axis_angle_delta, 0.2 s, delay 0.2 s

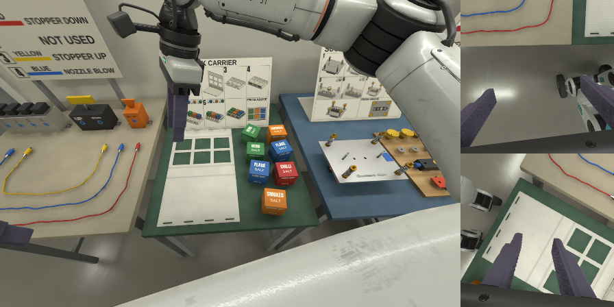R 462 31 294, -10 28 -95, 98 18 -5, 45. L 289 347 294, 7 -2 -100, -7 -100 1, 128. Base. Head -15 52. Camera 143 -19 577, 59 -16 -79, -26 -97 0

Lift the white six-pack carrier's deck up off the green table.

right position: 2.0 -1.9 -1.6; rotation: 0.09 0.41 -0.91 27.9
left position: 3.6 -4.2 -2.4; rotation: -0.07 -0.81 -0.59 2.4
base: 0.0 0.0 0.0
